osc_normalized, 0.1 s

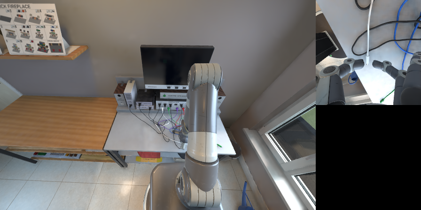R 386 -85 36, 0 -8 -100, 92 -40 3, 20, tips 0 -23 158, 30 123 159, 0 21 160, -30 125 157. Base. Camera 20 153 921, 68 -3 -74, -4 -100 0

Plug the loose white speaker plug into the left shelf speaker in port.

[0.002, -0.006, -0.052, 0.000, 0.000, 0.000, 0.74, 0.000, 0.000, 0.000, 0.000, 0.000, 0.000, 0.000, 0.000, 0.000, 0.000, 0.000, 0.000, 0.000, 0.000, 0.000]
